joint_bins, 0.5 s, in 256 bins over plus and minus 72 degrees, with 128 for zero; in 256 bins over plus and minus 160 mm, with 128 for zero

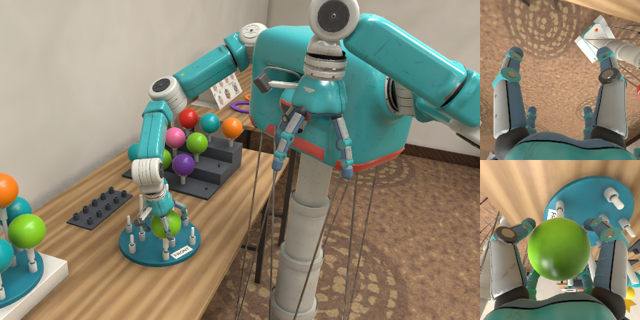R joints 56 27 -78 69 -103 86 -17, 402 -188 881, -33 -14 -93, -31 -92 25, 90, tips 0 -54 123, 53 0 123, 0 49 123, -50 0 123. L joints 78 69 -43 98 -79 116 -41, 440 331 1324, 0 0 -100, 0 -100 0, 126, tips 0 73 123, 73 0 123, 0 -73 123, -73 0 123. Torso joints 629. Base. Camera 934 735 1602, -59 -68 -43, -78 62 7

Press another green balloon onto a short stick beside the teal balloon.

136 132 132 132 134 136 128 226 128 125 128 131 128 128 128 133 128 123 128 128 128 128 128 128 128 128 128 255 128 128 128 128 128 128 128 128 128 128 128 128 128 128 128 128
